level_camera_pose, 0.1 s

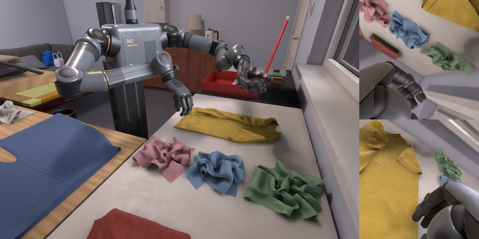R 12 361 769, 0 100 1, 74 0 -68, 29, tips 16 24 123, 26 69 125, 6 69 124, -15 70 121. L 298 209 660, 62 -3 -79, 65 -55 53, 26, tips 16 -26 124, 25 -68 124, 6 -68 124, -14 -68 121. Base. Camera 1199, 0 47 88, 100 0 0
R503590442500600501574500432029t500500500i500500500m500500500r500500500 L575552415562497421565445553026t500500500i500500500m500500500r500500500 B500500500

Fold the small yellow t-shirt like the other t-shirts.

Rm500499500r500499500 L580563423569530434572464560026t500499500
